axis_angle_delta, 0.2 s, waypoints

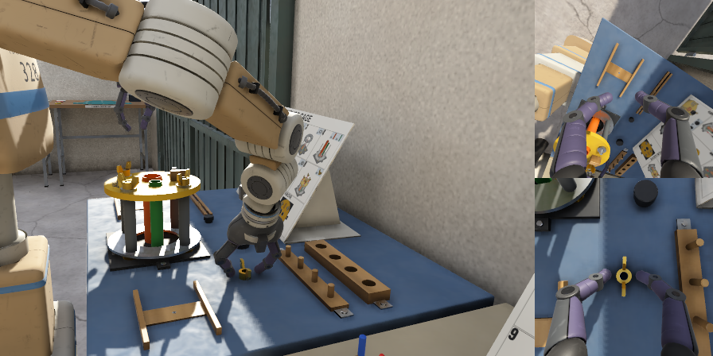R 427 -200 18, 5 50 -87, 100 -9 0, 36, tips 0 -27 146, 0 26 147. L 307 299 222, 0 0 -100, 87 50 0, 32, tips 0 25 146, 0 -24 147. Base. Camera 163 -864 367, 40 88 -24, 91 -41 3

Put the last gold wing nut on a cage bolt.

right position: -0.1 0.0 -0.2; rotation: -0.40 -0.51 -0.76 0.1; gripper: 3.6; thumb: 0.0 0.0 0.0; index: 0.0 0.0 0.0
left position: 0.0 0.0 0.0; gripper: 3.2; thumb: 0.0 -0.1 0.0; index: 0.0 0.0 0.0
